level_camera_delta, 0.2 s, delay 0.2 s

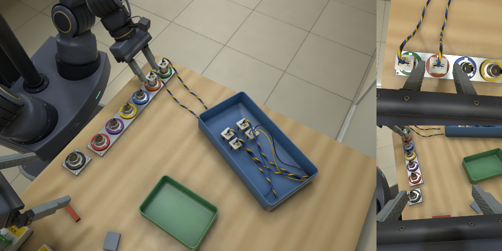R -267 538 212, 52 66 54, 70 2 -71, 110. L -115 671 599, 41 88 -26, -54 0 -84, 46. Camera 741, 0 85 53, 100 0 0

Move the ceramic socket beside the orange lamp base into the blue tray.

R500500500500500500500 L503518498500500500500
